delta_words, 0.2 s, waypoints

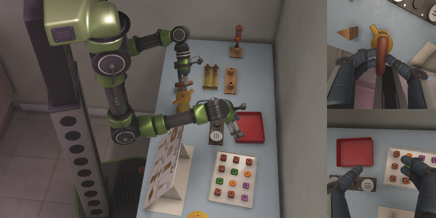R 260 1465 1134, 50 87 1, 1 0 -100, 74, tips 0 -46 145, 12 45 147, -12 45 146. L 41 1453 1378, 0 100 1, 18 1 -98, 13, tips 0 15 144, 12 -15 146, -12 -15 146. Base. Camera 2409, -3 76 64, 100 3 0

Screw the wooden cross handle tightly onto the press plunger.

R left 2 up 1 open 1t500500500i500500500 L left 1 up 3 near 1 ccw 34 tipright 1 close 13t500470483i500524489m500524488 B500500500
